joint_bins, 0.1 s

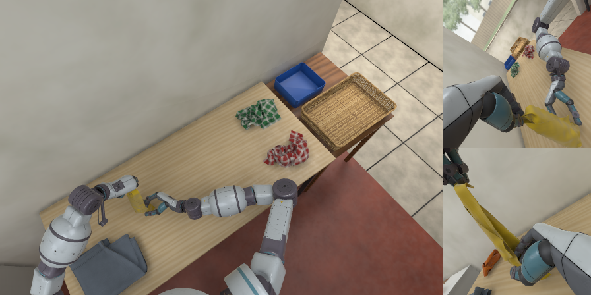R joints 86 55 -78 123 0 -25 147, 683 8 118, 13 94 -31, 99 -14 0, 17, tips 21 39 153, 30 79 154, 6 75 154. L joints 117 35 -60 104 91 -76 -28, 726 -6 360, 35 0 -94, 0 100 0, 0, tips 21 -46 154, 30 -63 155, 11 -62 155. Torso joints 379. Base. Camera 175 -168 1500, 38 -22 -90, -56 -83 -4

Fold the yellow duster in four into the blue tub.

128 128 128 127 128 128 128 22 128 129 128 128 127 128 128 127 128 128 128 128 128 128 128 128 0 128 128 128 128 128 128 128 128 128 128 128 128 128
